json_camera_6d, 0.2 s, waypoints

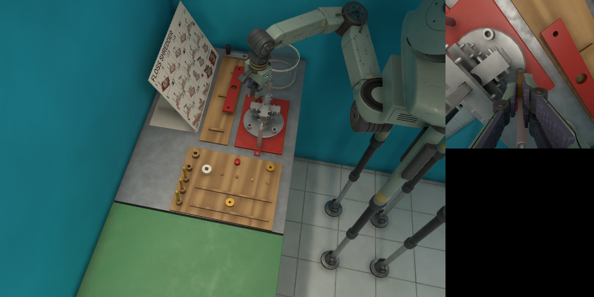R 121 -206 1423, 0 54 84, -65 -64 41, 7. Base. Camera 2009, 0 -54 -84
{"arm": {"position": [0.121, -0.206, 1.423], "rotation": [-0.761, 0.548, -0.347, -0.649, -0.642, 0.408], "gripper": 0.007}, "base": [0.000, 0.000, 0.000]}

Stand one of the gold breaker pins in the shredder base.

{"arm": {"position": [0.122, -0.202, 1.430], "rotation": [-0.761, 0.548, -0.348, -0.649, -0.642, 0.407], "gripper": 0.000}, "base": [0.000, 0.000, 0.000]}
